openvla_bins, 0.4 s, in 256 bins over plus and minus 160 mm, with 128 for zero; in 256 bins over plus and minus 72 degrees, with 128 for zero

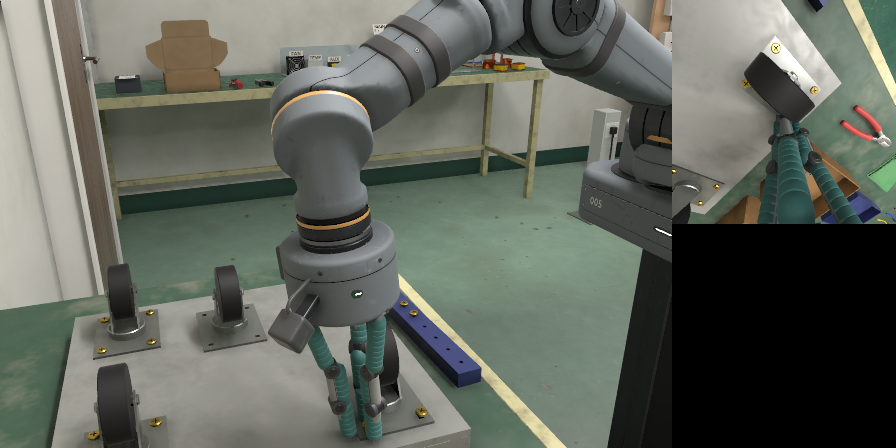R 26 194 582, 13 92 38, 96 -21 19, 14. Base. Camera 1215, -2 -93 -36

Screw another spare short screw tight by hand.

128 128 129 128 133 129 57 128 128 128
